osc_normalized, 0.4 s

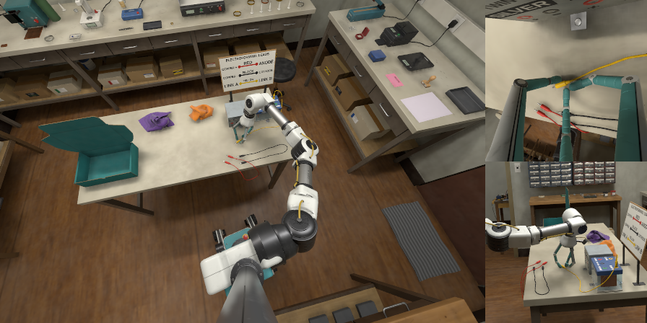R 635 -233 832, -10 33 -94, -71 -68 -16, 20, tips 0 -18 200, 12 7 167, -15 9 199. Base. Camera 86 -31 1820, 37 -15 -92, -38 -93 0

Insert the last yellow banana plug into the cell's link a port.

[0.003, 0.002, -0.017, 0.000, 0.000, 0.000, 0.77, 0.000, 0.000, 0.000, 0.000, 0.000, 0.000, 0.000, 0.000, 0.000, 0.000, 0.000, 0.000]
